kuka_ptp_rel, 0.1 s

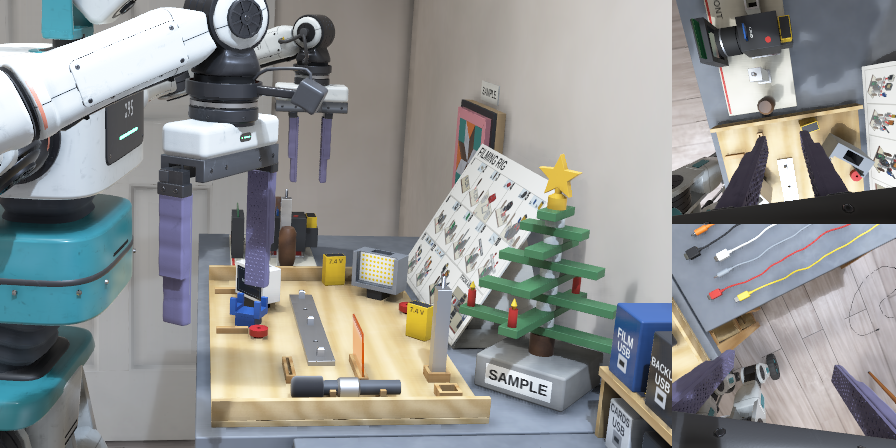R joints 133 82 -105 117 -71 111 -117, 330 -389 253, 0 0 -100, -42 -91 0, 128. L joints 103 84 -83 105 -83 108 -59, 370 458 209, 0 0 -100, 99 15 0, 42. Torso joints 383. Base. Camera 450 -1255 535, -1 97 -24, 100 3 5

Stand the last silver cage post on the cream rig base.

R: PTP_REL {A1 -0.10, A2 0.11, A3 -0.08, A4 0.13, A5 -0.12, A6 -0.14, A7 -0.02}
L: PTP_REL {A1 2.52, A2 -3.58, A3 -3.66, A4 0.21, A5 0.90, A6 -1.73, A7 3.76}
SET_torso({t1 1.2})
